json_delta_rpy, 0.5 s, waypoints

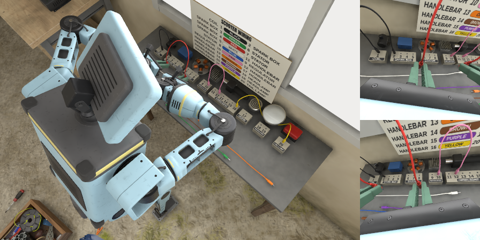R 510 45 149, 75 15 -65, 20 -98 0, 10. L 507 173 147, 75 -14 -65, -19 -98 -1, 10. Base. Camera 80 -492 1189, 23 35 -91, 70 -71 -10

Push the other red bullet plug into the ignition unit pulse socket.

{"right": {"position": {"x": 0.0, "y": -0.3, "z": 0.0}, "grip": 0.00}, "left": {"position": {"x": 0.2, "y": -0.5, "z": 0.0}, "grip": 0.00}, "base": {"forward": 0.0, "left": 40.9, "turn_left": 0.0}}
